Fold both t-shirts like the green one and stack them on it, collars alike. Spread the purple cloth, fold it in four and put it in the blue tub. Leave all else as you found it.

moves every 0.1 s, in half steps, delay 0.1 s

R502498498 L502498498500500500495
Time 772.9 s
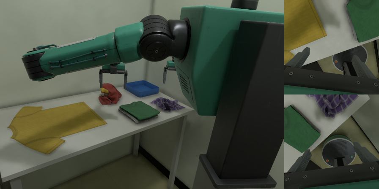C523 R556593527500600501599500510110e637576501 L470595493500600500599500511110e418550417

L503500510
L507506525502500502489
L510514547506500501500
L512518567508500501489
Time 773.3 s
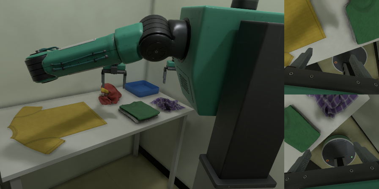C523 R555593527500600501599500510110e637576501 L470597499500600502599500511096e420554421

L514522581508500501500
L515524589508500501490
L515526591508500501500
L515526591510500501489
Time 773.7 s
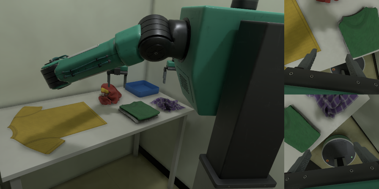C523 R555593527500600501599500510110e637576501 L473603518499600507599500511075e428564435

L515526591510500501500
L514524593510500503489
L514524593510500503500
L516524593510500501491
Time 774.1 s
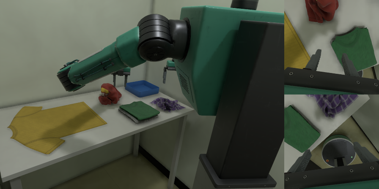C523 R555593527500600501599500510110e637576501 L475609538499599513599500511053e437570448

L515524589510502501500
L514522583510502501496
L511518569508500501500
L508514551506498501500
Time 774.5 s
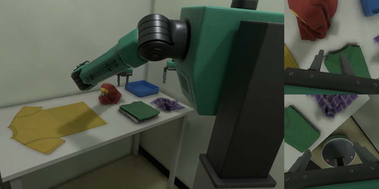C523 R555593527500600501599500510110e637576501 L478614555499598518599500510040e445572457

L506508532504500501500
hold
hold
hold
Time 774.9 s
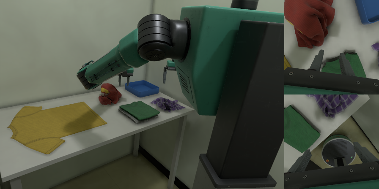C523 R555593527500600501599500510110e637576501 L478616560498598520599500510040e449572462

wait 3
L504496498
hold
hold
L502496498
Le512512502
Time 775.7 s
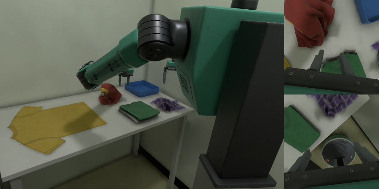C523 R555593527500600501599500510110e637576501 L479616560498598520599500510040e449572462

Le530534498
Le548550498
L504498498e556554499
Le561552501
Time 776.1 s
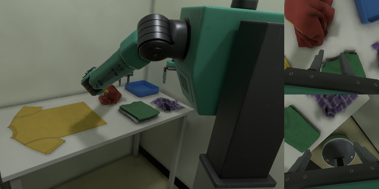C523 R555593527500600501599500510110e637576501 L479615560498598520600500510040e457581461

Le565548502
L500496500e569542504
Le571538507
Le573534507
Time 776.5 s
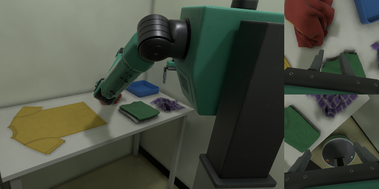C523 R555593527500600501599500510110e637576501 L478615560499598520600499510040e471591461

L504498498e555522507
Le545516507
hold
hold
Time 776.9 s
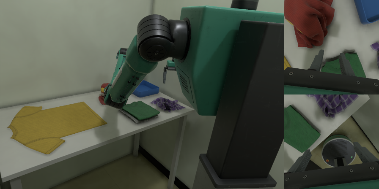C523 R556593527500600501599500510110e637576501 L479615560498598520599500510040e478594462

L502498498
hold
L502498498 B503502505
B510507517
B518514531
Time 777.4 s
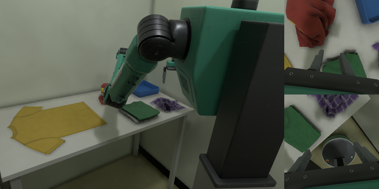C523 R554593527500600501599500511110e636576501 L477615560497598520599500511040e477594462

B526520544
B532526555
B537530564
B540533569
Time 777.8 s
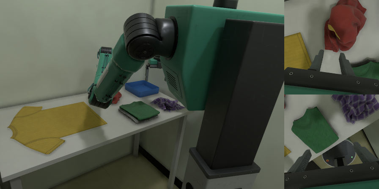C523 R524594534500600500597500525110e613576517 L443616555495598519597500525040e461594458

B542534573
B542534573
B541533572
B537531566
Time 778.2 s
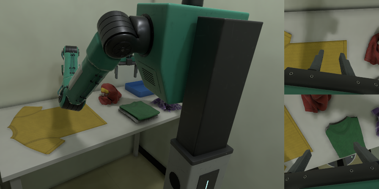C523 R472594534500600500588500548110e558576542 L388616535490598518588500548040e426594444

B533527558
B527522548
B521516536
B513510522
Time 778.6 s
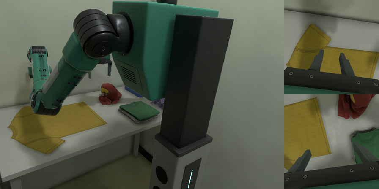C523 R443594528500600501580500560110e530576547 L360616517488598516580500560040e412594434

B505504509
hold
hold
hold
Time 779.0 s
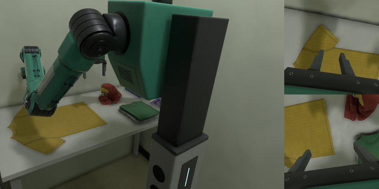C523 R439593527500600501579500562110e522576548 L356615514487598516579500562040e408594430

hold
hold
hold
hold
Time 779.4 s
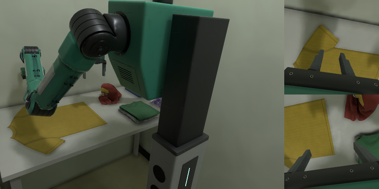C523 R438594527500600501579500562110e521576548 L355616514488598516579500562040e408594430

hold
hold
R491508507500500500491e497486510 L498500500
R480520517502500502474e496470521 L492504503
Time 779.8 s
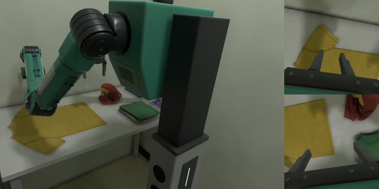C523 R437594527500600501579500562109e521575549 L355616514487598516579500562040e408594430

R469532526e495462525 L486508504498500498500
R461542529502500502481e489458524 L484512504
R458550531502500504500e483474508 L480516504498500498500
R458554533502500504487 L480522504498500498497
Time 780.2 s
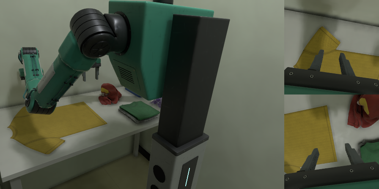C523 R429603534499600503579500562068e519567553 L351619515489598515579500562040e406592432

R458558531502500504500 L480526504496500499500
R461560529502500504490 L482530504496500499500
R463562527 L482532504496500499500
R467564526502500504494 L484536504498500498500
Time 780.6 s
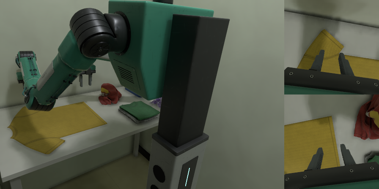C523 R421615540497600504579500562045e515568550 L347625516491599512579500562037e405590434

R469564524 L485536506498500496500
R473566524502498502500 L485538506496500497500
R476566519 L484540504496500499500
R480568517 L486542502496500499500
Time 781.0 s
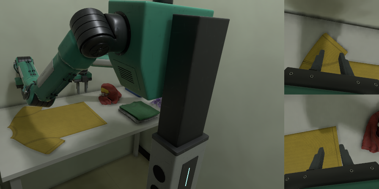C523 R413629546496600505578500562039e510570545 L343634517493599509579500562037e404587438

R484566514 L488544501496500499500
R487560512 L490544503498500498500
R491550509e473498475 L494538503498500498500
R495536505e477496481 L496528502498500498500
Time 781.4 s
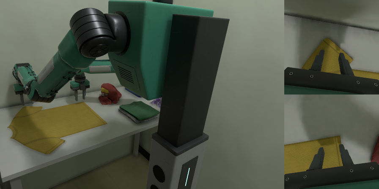C523 R409643549496600505578500562039e504572538 L340644518495600506579500562037e403584442

R498516502e486498486 L498512502
L502502498
hold
hold
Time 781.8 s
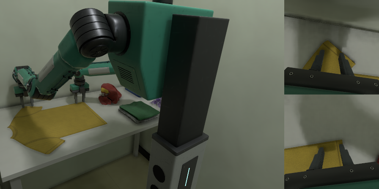C523 R408647549496600505578500562039e502572535 L339647518496600506579500561037e403583445

R504498500
hold
hold
R506496499
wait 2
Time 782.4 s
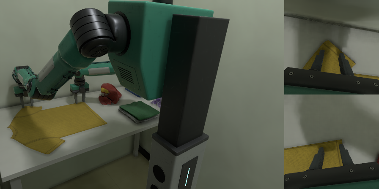C523 R409647549496600505578500562039e502572536 L339647518496600506579500562037e403583445

hold
L504498500
R504500498 L504502500
R504504500 L504504500
R502506500 L502504500
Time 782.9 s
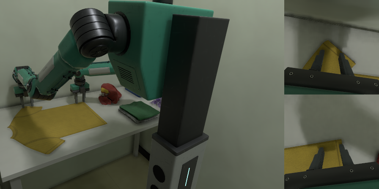C523 R409647549496600505578500562039e503572536 L339648518496600506579500562037e403583445

R502504500 L502502500
R502504500 L502502500
R504504500 L504502500
R504504498500500500497 L504504500
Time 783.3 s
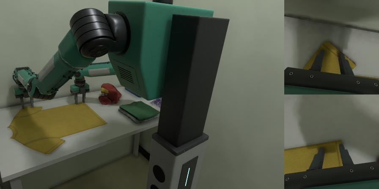C523 R409649550496600505578500562039e502573535 L339649518496600506579500562037e403582445

R504504500500500500509 L502504498
R502504500 L502504500
L502504500
L502506500
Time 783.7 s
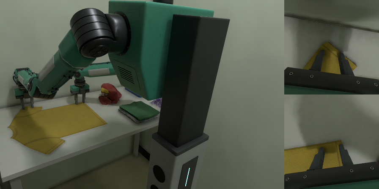C523 R409649549496600505578500562038e501573534 L339650518496600506579500562037e403582446

R502504500500500502495 L502504500500500500496
R502504498
R500504498500500500492 L504504498500500500493
R500504496 L504506498
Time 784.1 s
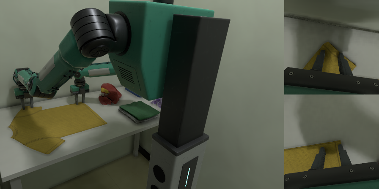C523 R409649549496600506578500562033e502573534 L339650518496600506579500562033e403581446

R500504496500500500495 L504506498500498500494
R500504496
R500504496500500500495 L506504497500500500495
R500504496
